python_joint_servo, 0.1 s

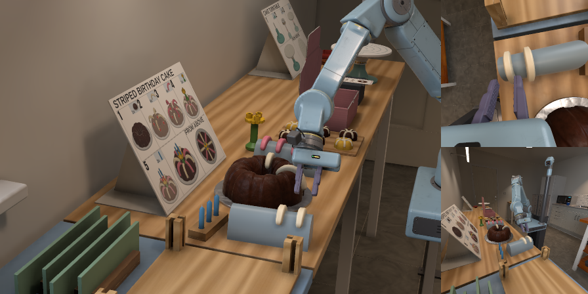R joints -24 37 29 106 35 21 89, 410 464 115, -3 62 -78, 100 5 0, 27. Torso joints 519. Base. Camera 124 1935 753, 29 -89 -35, -95 -32 4
arm.servo_j([-0.412, 0.640, 0.502, 1.854, 0.606, 0.367, 1.557])
arm.gripper.move(0.027)
torso.move(0.519)
base.move(0.000, 0.000, 0.000)

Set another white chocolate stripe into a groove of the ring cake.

arm.servo_j([-0.425, 0.661, 0.497, 1.853, 0.611, 0.345, 1.559])
